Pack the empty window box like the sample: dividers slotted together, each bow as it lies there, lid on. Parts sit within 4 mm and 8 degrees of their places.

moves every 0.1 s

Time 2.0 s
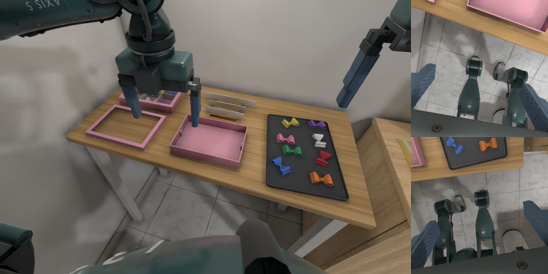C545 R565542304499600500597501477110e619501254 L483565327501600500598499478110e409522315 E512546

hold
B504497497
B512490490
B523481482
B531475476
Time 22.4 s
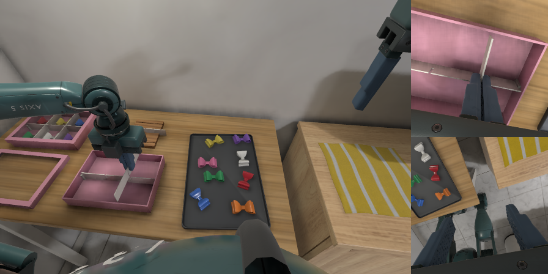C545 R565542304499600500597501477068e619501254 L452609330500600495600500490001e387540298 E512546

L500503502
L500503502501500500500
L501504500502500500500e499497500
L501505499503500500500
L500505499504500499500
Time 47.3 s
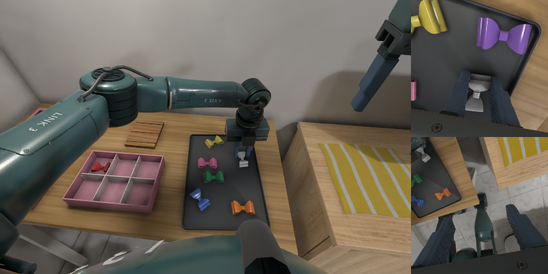C545 R565542304499600500597501477068e619502254 L530620349500600500600500504026e461550324 E512546

L496472499500498500500
L479467493500490500500
L460472487500480500500
L446483482500474500500
L441494479499473500500
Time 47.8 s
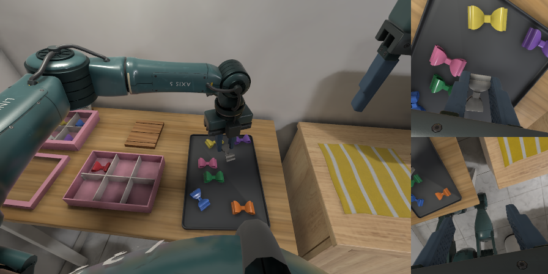C545 R565542304499600500597501477068e619502254 L513607344500600501595500532025e444543326 E512546

L438500478499473500500
L437500478500472500500
L437500477500472500500e437495479
L438501477499472500500e441496474
L438501477499472500500e442496468
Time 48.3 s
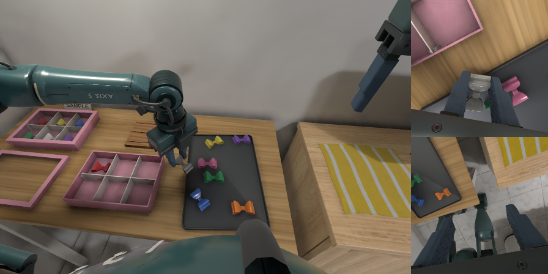C545 R565542304499600500597501477068e619502254 L481607333501600501568499574025e411541318 E512546

L438501478499472501500
L438500478500472501500
L438500478500472500500
L440500478500473500500
L444501480499476500500
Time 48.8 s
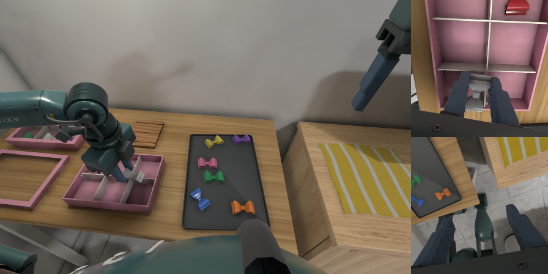C545 R565542304499600500597501477068e619502254 L449607322501600501524498597025e383540293 E512546

L455503484499482501500
L469505489500488501500
L485504495
L495502499500498500500
L500501500499500500500
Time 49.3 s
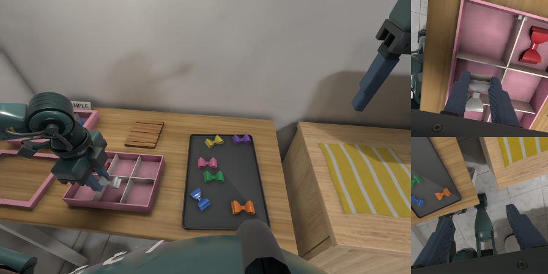C545 R565542304499600500597501477068e619501254 L437608318500600501509499600025e374540278 E512546

hold
hold
L500508500500502500500
L500517501500504500500
L499523500
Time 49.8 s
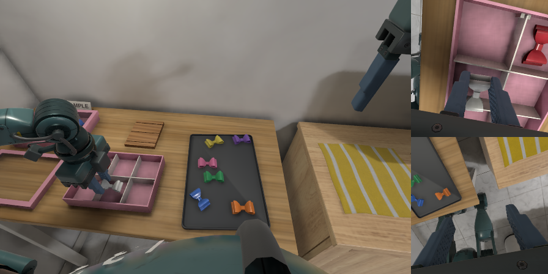C545 R565542304499600500597501477068e619501254 L437613318500600501513499599025e375540279 E512546

L500523500
L500519500
L500513500
L500506500
L500502500
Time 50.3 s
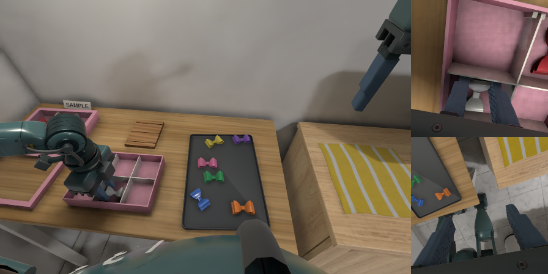C545 R565542304499600500597501477068e619501254 L437620318500600501513499599025e376542281 E512546

hold
hold
L500500500500500500510
hold
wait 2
L500492500
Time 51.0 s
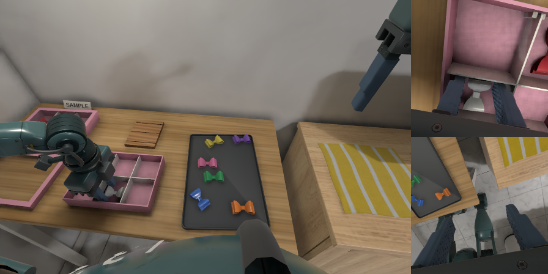C545 R565542304499600500597501477068e619501254 L437620318500600501513499599035e376542281 E512546

L500478500
L509469502
L527467505500499500500
L545476508500497500500e523495544
L558489509500496501500
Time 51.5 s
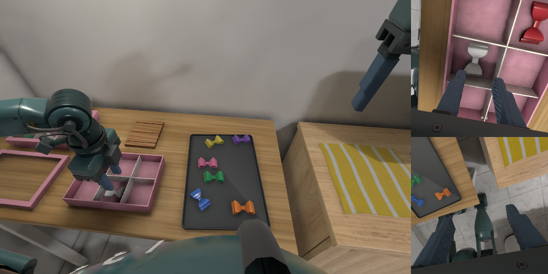C545 R565542304499600500597501477068e619501255 L448607320500600501511499599035e380540289 E512546

L564499511500496501500
L568503510499496500500
L568502511500496499500
L568502511500496499500
L568504511500496499500e564503535
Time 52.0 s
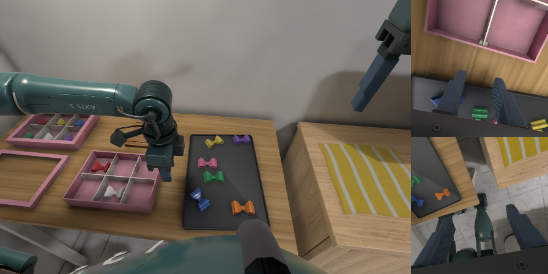C545 R565542304500600500597500477068e619501254 L479607324499600500505500600035e409543317 E512546

L565507511500497499500e564503527
L554511509501497499500e553509517
L537516506e537511509
L520515504e521508504
L507508502e507505501
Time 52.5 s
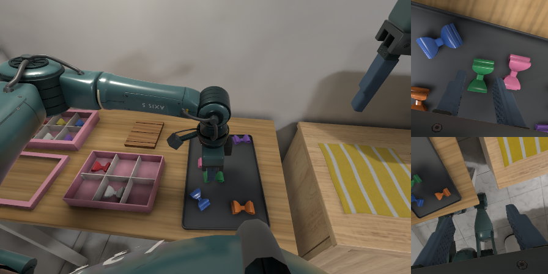C545 R565542304499600500597501477068e619501254 L506613328500600500499500600035e433546325 E512546

L501501501500500500500
hold
hold
L493506500500498499500
L487513500500496499500
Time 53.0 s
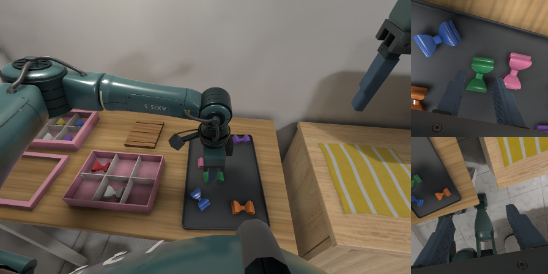C545 R565542304499600500597501477068e619501254 L506614328500600500498500600035e432547325 E512546

L489517500
L496516500
L499510501
L500504500
hold
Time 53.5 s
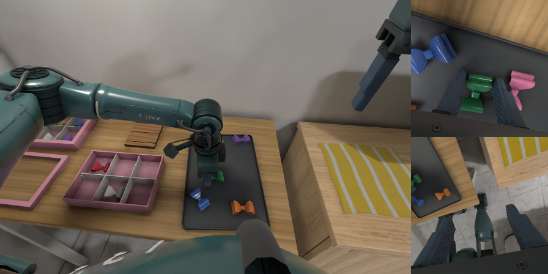C545 R565542304499600500597501477068e619501254 L503620329500600500496500600035e429550324 E512546

L501500500500500500497
hold
hold
L500500500500500500497
hold
